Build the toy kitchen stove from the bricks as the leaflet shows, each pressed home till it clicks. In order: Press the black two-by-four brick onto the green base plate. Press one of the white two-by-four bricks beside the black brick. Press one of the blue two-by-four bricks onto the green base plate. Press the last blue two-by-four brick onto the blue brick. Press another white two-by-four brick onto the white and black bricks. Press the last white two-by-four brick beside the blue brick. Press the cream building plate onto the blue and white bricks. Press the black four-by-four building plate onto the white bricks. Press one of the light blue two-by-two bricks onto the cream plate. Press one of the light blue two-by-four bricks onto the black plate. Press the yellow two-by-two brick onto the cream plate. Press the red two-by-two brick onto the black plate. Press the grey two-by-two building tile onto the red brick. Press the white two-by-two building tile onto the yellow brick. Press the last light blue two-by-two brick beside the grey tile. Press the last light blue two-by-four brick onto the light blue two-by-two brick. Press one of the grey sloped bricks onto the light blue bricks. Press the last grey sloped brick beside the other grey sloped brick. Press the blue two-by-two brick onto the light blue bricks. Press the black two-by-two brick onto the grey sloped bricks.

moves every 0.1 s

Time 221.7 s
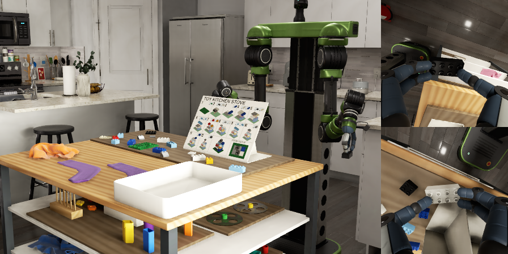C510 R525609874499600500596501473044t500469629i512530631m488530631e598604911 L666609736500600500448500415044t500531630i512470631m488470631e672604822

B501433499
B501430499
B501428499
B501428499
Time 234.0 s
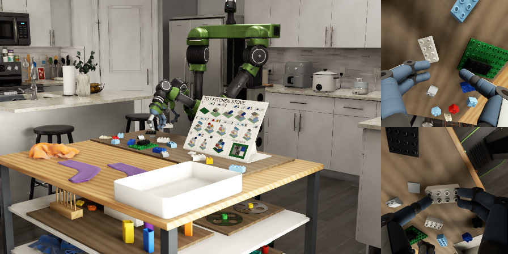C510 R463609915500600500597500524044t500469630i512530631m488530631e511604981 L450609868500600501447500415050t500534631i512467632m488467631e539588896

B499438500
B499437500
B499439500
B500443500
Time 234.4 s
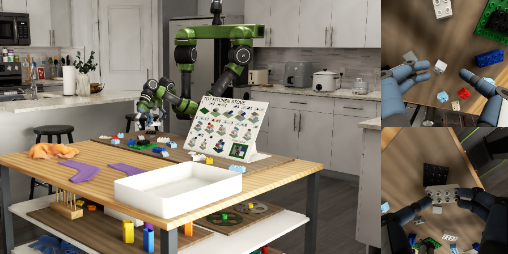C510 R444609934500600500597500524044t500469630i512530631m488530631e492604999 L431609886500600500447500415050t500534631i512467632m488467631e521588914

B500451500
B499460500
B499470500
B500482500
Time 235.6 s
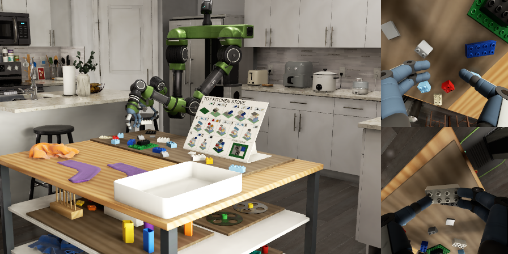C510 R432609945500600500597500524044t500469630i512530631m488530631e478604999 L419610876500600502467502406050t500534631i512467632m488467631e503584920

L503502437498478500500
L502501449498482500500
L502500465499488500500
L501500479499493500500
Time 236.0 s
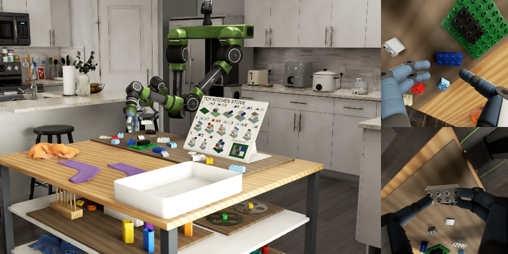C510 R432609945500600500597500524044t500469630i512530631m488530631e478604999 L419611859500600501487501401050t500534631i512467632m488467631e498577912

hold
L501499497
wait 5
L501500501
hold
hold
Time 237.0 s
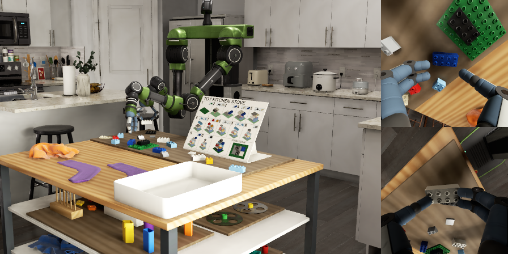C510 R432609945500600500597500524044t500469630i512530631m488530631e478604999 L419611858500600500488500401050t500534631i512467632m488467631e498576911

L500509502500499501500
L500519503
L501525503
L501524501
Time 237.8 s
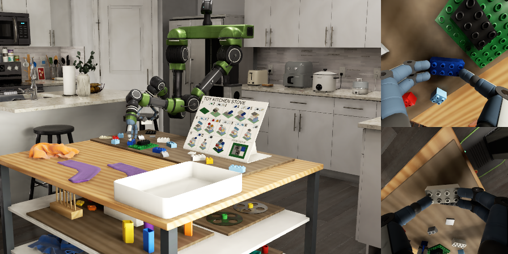C510 R432609945500600500597500524044t500469630i512530631m488530631e478604999 L419622858500600500489500401050t500534631i512467632m488467631e499578912

L501501501
Lt500496498i500504499m500504499
Lt500495498i500505499m500505499
L501500500500499500500t500495499
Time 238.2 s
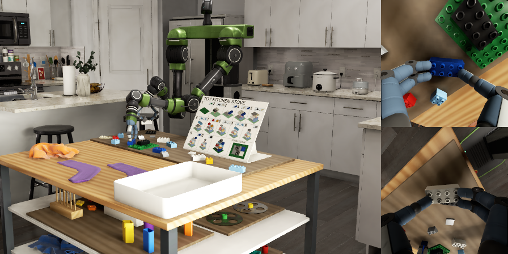C510 R432609945500600500597500524044t500469630i512530631m488530631e478604999 L419622858499600500489500401044t500532629i512470631m488470631e499578912

Lt500495500i500505500m500505500
Lt500499500i500501500m500501500
L501499501500500500500t500495498i500504499m500504499
Lt500492496i500506497m500506497
Lt500490496i500507497m500507497
Li500508497m500508497
Lt500490496
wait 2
L501497500
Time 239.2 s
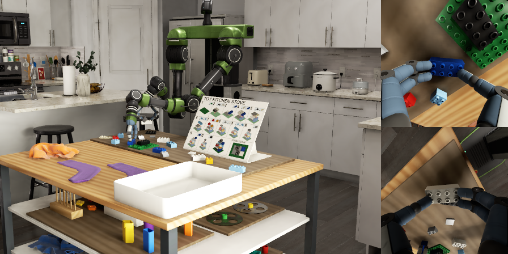C510 R432609945500600500597500524044t500469630i512530631m488530631e478604999 L419622858500600500490500401044t500531630i512471631m488471631e499578912

L501493500
L501489500
L501485500
L501480500
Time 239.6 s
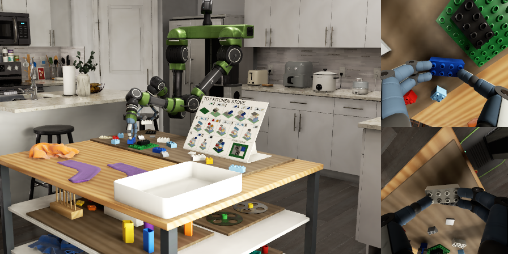C510 R432609945500600500597500524044t500469630i512530631m488530631e478604999 L419619858499600500490500401044t500531630i512471631m488471631e499578912

R501499499 L503474500
R502499488500498500500 L515470496
R503499474500496500500 L529470491
R505498455500493500500 L544474485
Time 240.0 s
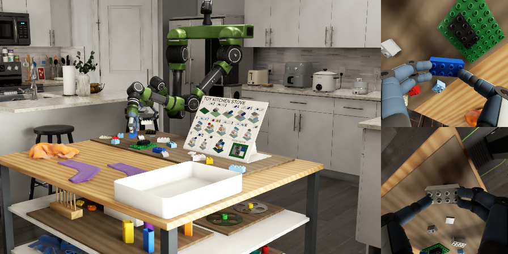C510 R433609942500600500597500526044t500469630i512530631m488530631e477604999 L423610857499600500490500401044t500531630i512471631m488471631e500579911

R507497440500491500500 L554478481500499499500
R508497431499490500500 L560480480
R508497427499489500500 L561480480
R507497427499489500500 L561480480499499499500
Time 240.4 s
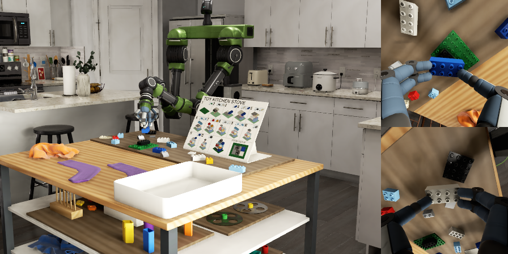C510 R434608920500600500593500537044t500469630i512530631m488530631e472601994 L442603850500600500491500400044t500531630i512471631m488471631e510585909

R507497428499489501500 L561480480
R507497428499489501500 L561481480499499498500
R508496428499488501500 L561481480
R507496428498488500500 L561481480
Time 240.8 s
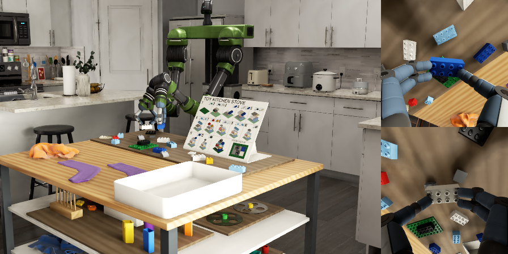C510 R436607895499600501587500549044t500469630i512530631m488530631e469595976 L463596842501600499492499400044t500531630i512471631m488471631e519589906

R508496428498489500500 L560482480
R507498428498489500500 L553483482500502499500
R508500428498489501500 L543486486501502500500
R509505429498488500500 L530490491501502501500
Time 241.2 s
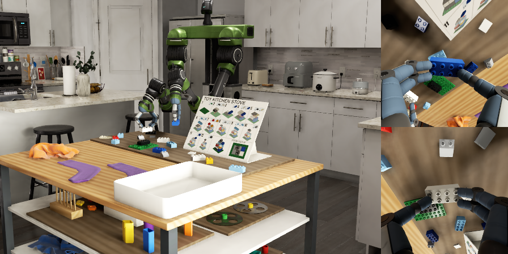C510 R438606872499600500581501559044t500469630i512530631m488530631e468584958 L480591836501600499491499400044t500531630i512471631m488471631e526591903

R510509432499488500500 L518494495501502501500
R511512441499489500500 L509497498
R510513453500491500500
R507511469500494499500
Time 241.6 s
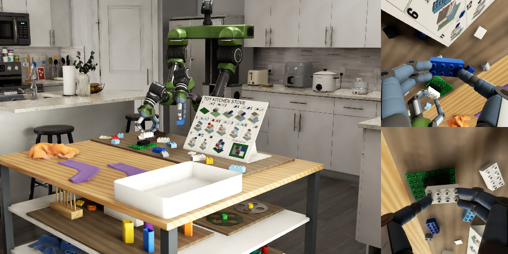C510 R442610847499600500571500570044t500469630i512530631m488530631e468571944 L486590834500600500488500401044t500531630i512471631m488471631e528591902

R504508482
R502504493
R501502499499499500500
hold
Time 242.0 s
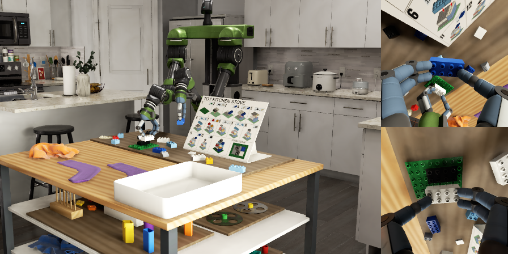C510 R443613842500600501569500572044t500469630i512530631m488530631e468566940 L486589834500600500488500401044t500531630i512471631m488471631e528591902

hold
R500499501
hold
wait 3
R500498503 L499498502
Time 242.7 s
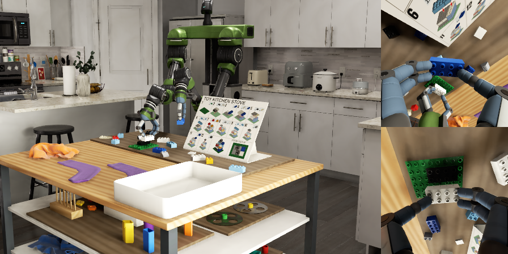C510 R443613842500600500569500572044t500469630i512530631m488530631e468566940 L486589834500600500488500401044t500531630i512471631m488471631e528591902

R499498503
hold
R499499502
L500499502
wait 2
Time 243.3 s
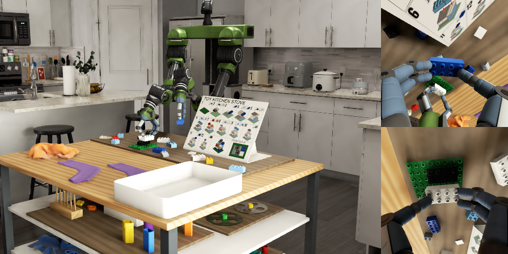C510 R443613843500600500569500572044t500469630i512530631m488530631e468567941 L486589834500600500488500401044t500531630i512471631m488471631e528591902

R501503501
R502506501499500500500
R501511502
R500513503
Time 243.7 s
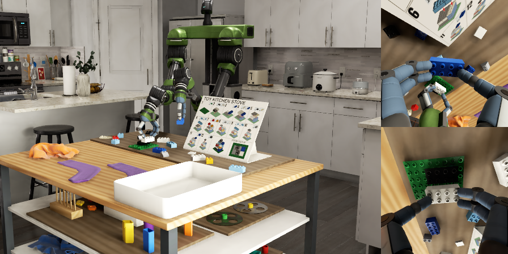C510 R443615843500600500569500572044t500469630i512530631m488530631e468567941 L486589834500600500488500401044t500531630i512471631m488471631e528591902

R499514503
R499512503
R499508502
R500506502
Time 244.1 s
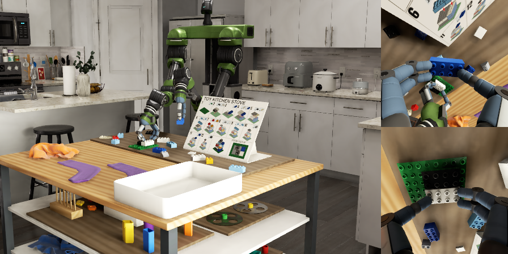C510 R443619843500600500569500572044t500469630i512530631m488530631e468568942 L486589834500600500488500401044t500531630i512471631m488471631e528591902

R500505502
R500508503
R500511504
R500514505
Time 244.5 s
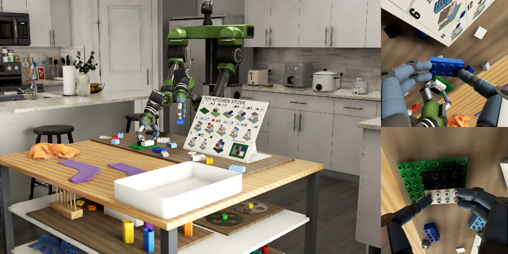C510 R443620843499600499569501572044t500469629i512529630m488529630e468568942 L486589834500600500488500401044t500531630i512471631m488471631e528591902

R500516505
R500516505
Rt500511496
R500514505
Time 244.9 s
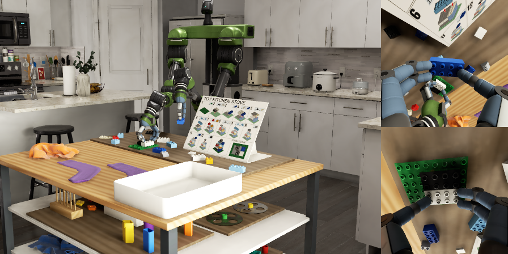C510 R443621843499600498569502572044t500468629i512529629m488529629e468569942 L486589834500600500488500401044t500531630i512471631m488471631e528591902

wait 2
R500508504t500506499i500496500m500496500
R500503503t500500501i500499500m500499500
R500500502t500498502i500501500m500501500
R500497501t500497504i500503502m500503502
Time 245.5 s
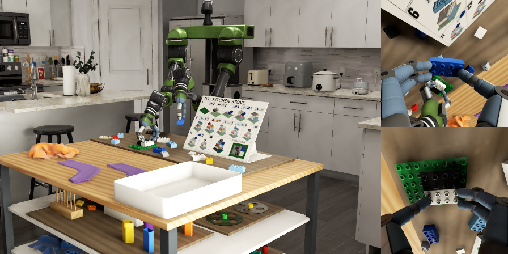C510 R443621843499600499569501572044t500468629i512530630m488530629e468569942 L486589834500600500488500401044t500531630i512471631m488471631e528591902

R500494501t500496505m500503503
R500491501
R500484502m500501501
R498477504500501500500t500501498
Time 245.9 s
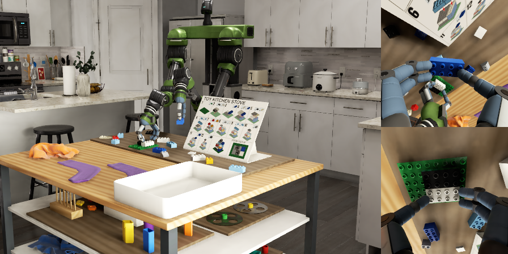C510 R443619843500600500569500572051t500464633i512532631m488533632e468568942 L486589834500600500488500401044t500531630i512471631m488471631e528591902

R490475513499505500500
R479479526499511500500 L498500502500499500500
R468487539499517499500 L489503503500495500500
R461494548500520499500 L477507504499489500500
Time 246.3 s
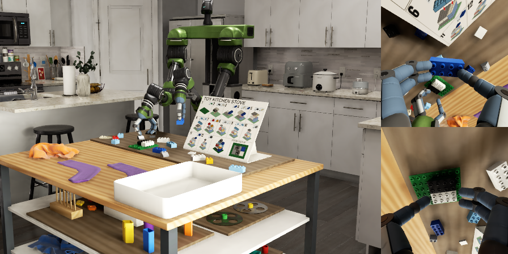C510 R437611850500600498576501565049t500466631i512532631m488533632e466572946 L485590834500600500490500400044t500531630i512471631m488471631e528591902

R460499552500522500500 L461512504499482500500
R460501555501523500500 L449517503499476500500
R461501555501524501500 L441521503500472500500
R462501555501524501500 L439522503500470500500
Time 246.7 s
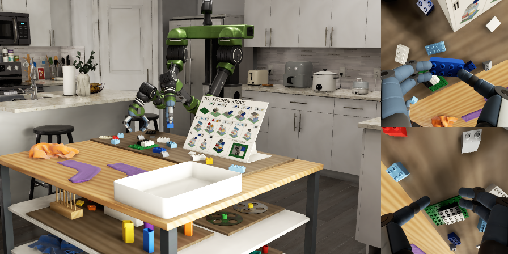C510 R423611868500600498591501542049t500466631i512532631m488533632e462581956 L469595835500600500515500401044t500531630i512471631m488471631e519587902

R462502555501524501500 L438522503500470500500
R460504554501524501500 L439522502500470500500
R458510551501524500500 L439523502500471501500
R457515546501523500500 L441524502499471501500
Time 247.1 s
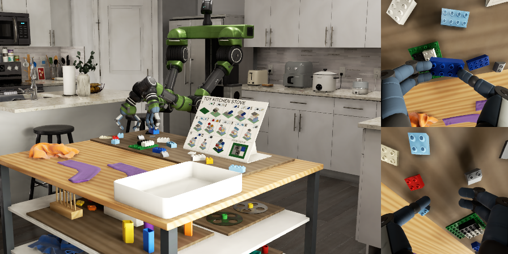C510 R410613886498600499599502515049t500466631i512532631m488533632e459587965 L448603836500600501549501413044t500531630i512471631m488471631e505577899

R462520536501519499500 L450524503499475501500
R468521526501515499500 L461523503499480500500
R478517516501510499500 L476517502500487500500
R487511508501506500500 L486511502500492501500
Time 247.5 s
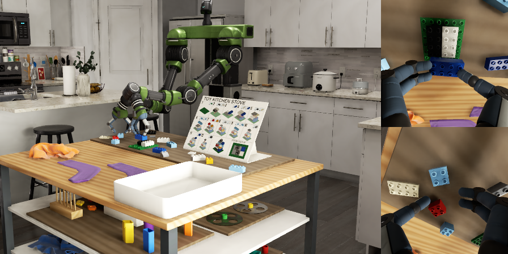C510 R398620896500600500600500495049t500466631i512532631m488533632e455588969 L433611836501600500570500428044t500531630i512471631m488471631e493563896

R495505504 L495505501
hold
hold
hold
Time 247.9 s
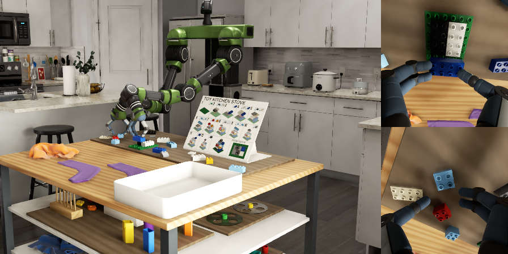C510 R397621897500600501600500492049t500466631i512532631m488533632e454588969 L431613836500600500572501431044t500531630i512471631m488471631e491561896

hold
hold
R501499500
R501499499 L502499500
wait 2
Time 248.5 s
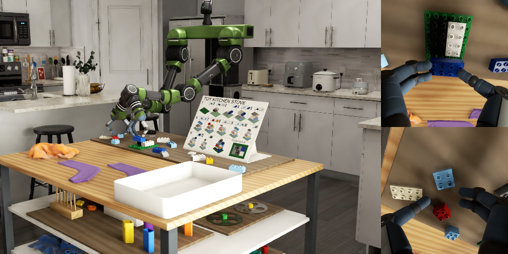C510 R397621897500600501600500493049t500466631i512532631m488533632e454588969 L431613836500600500572501431044t500531630i512471631m488471631e492561896

hold
R501500501 L499502502499500499500
L497506502498499499500
L498510503
R501499501 L500512503
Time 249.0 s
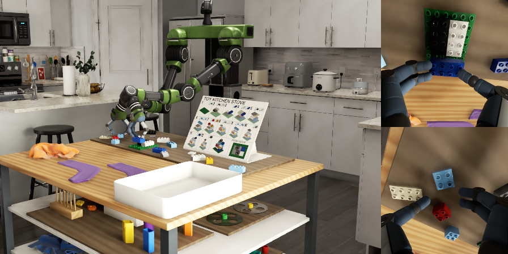C510 R397621897500600501600500493049t500466631i512532631m488533632e454588969 L430615836500600499572499431044t500531630i512471631m488471631e491560896

L502513503
L502512503
L502509502
L501506502
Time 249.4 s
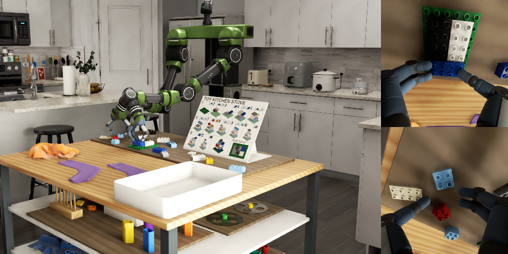C510 R397621897500600501600500493049t500466631i512532631m488533632e454588969 L431619837501600499573499431044t500531630i512471631m488471631e491561896

L502506501
L502507502
L503511502
L504514503500500499500
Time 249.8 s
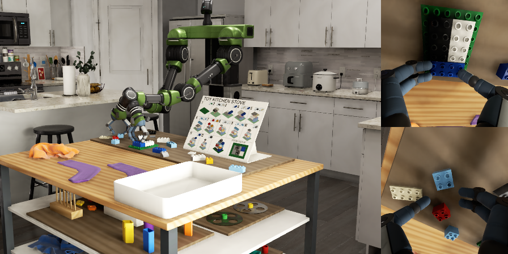C510 R397621897500600500600500493049t500466631i512532631m488533632e454588969 L431620837500600498572499431044t500532629i512471630m488471630e491561896

L504515503
L504514503
L504514503
hold
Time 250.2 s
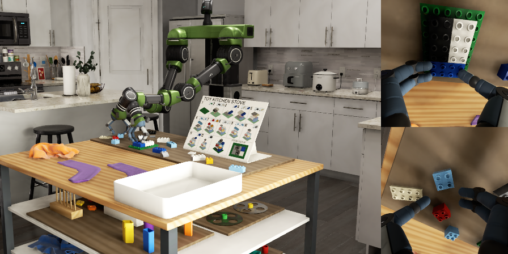C510 R397621897500600500600500493049t500466631i512532631m488533632e454588969 L430621837500600497572498431044t500532629i512471629m488471629e491560896

hold
L504508502t500491498i500505500m500505500
L503503501t500497499i500502500m500502500
L503500501t500501501i500499500m500499500
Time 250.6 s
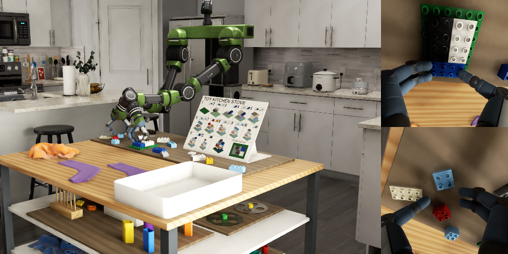C510 R397621897500600501600500493049t500466631i512532631m488533632e454588969 L430621837501600498572498431044t500532628i512471629m488471629e490560896

L502497501t500502503i500498500m500498500
L502494501t500504505i500497502m500497502
L502491501
L502484501
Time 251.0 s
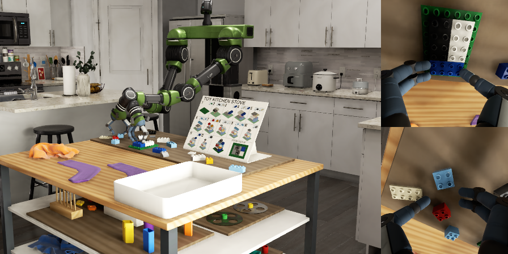C510 R397621897500600501600500493049t500466631i512532631m488533632e454588969 L431619837501600498572498431051t500536633i512468631m488468631e491561896

L503477499t500498498
L512476490500498500500m500499500
L524481479500497500500i500499501m500499501
L537490468501495501500
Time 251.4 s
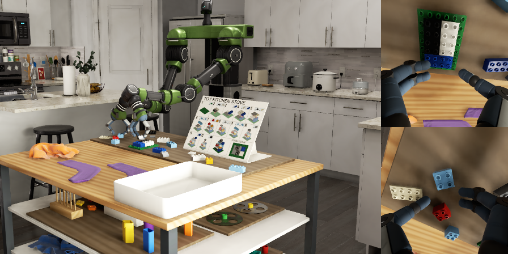C510 R397621897500600500600500493049t500466631i512532631m488533632e454588969 L435612833501600498574498433049t500534631i512468632m488467632e492561895

L545496460501494501500
L549499456501493501500
L549498455501494500500
L544497461500494500500
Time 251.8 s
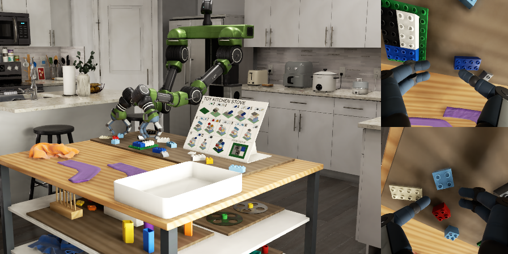C510 R397621897500600501600500493049t500466631i512532631m488533632e454588969 L451612817500600500579500438050t500534631i512467632m488467632e500564888

L536497468500495500500
L525498479
L515498487500498500500
L507498495
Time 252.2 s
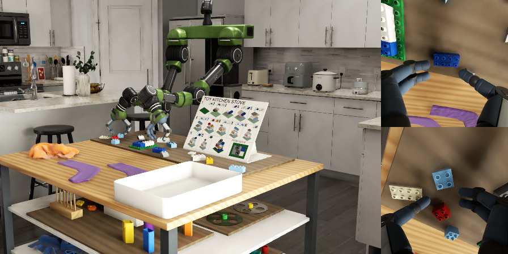C510 R397621897500600501600500493049t500466631i512532631m488533632e454588969 L459611809500600500581500442050t500534631i512467632m488467632e504563883

L503498499
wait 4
L500499502
hold
hold
hold
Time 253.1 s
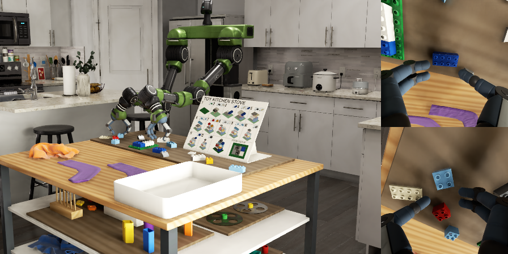C510 R397621897500600501600500493049t500466631i512532631m488533632e454588969 L459611809500600500581500442050t500534631i512467632m488467632e504563882

L501508502
L500518502
L500524503
L500523502
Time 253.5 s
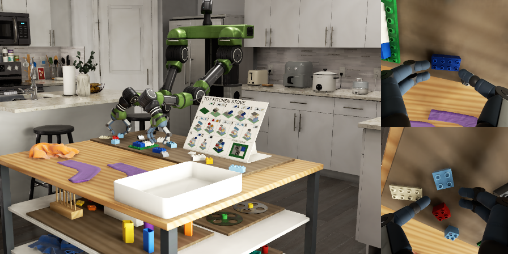C510 R397621897500600501600500493049t500466631i512532631m488533632e454588969 L459617810500600500581500442050t500534631i512467632m488467632e505564883

L501518502
L501513501
L501507501
L501503501
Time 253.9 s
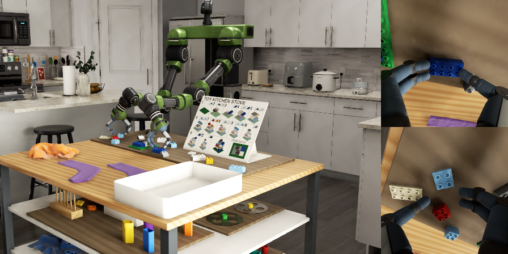C510 R397621897500600501600500493049t500466631i512532631m488533632e454588969 L459622810500600500581500442050t500534631i512467632m488467632e505564883

hold
hold
Lt500495499i500505499m500505499
hold
Lt500496499
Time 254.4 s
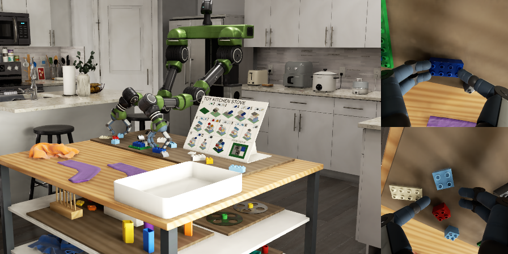C510 R397621897500600501600500493049t500466631i512532631m488533632e454588969 L459622810500600500581500442044t500531630i512470632m488470632e505564883

Lt500499499i500501499m500498500
Lt500496498i500504498m500500499
Lt500492497i500506498m500503499
Lt500490496i500508497m500505498
hold
Lt500490496i500509497m500505498
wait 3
L501496501
